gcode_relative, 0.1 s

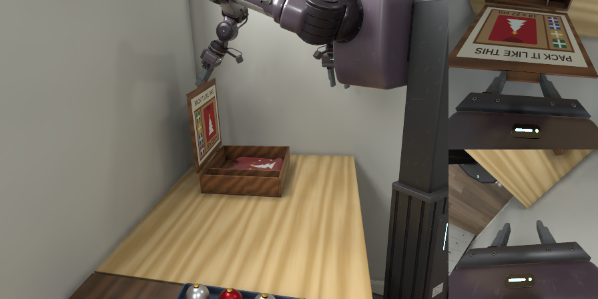R 390 -172 341, 2 -22 -98, 100 9 0, 56. L 638 295 394, 38 39 -84, -72 69 0, 70. Base. Camera -636 876 604, 84 -43 -33, -48 -88 -8

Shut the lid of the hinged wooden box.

T2 G91 G1 X-8.0 Y-8.2 Z0.0 A-0.6 B0.6 C0.0 S63.8
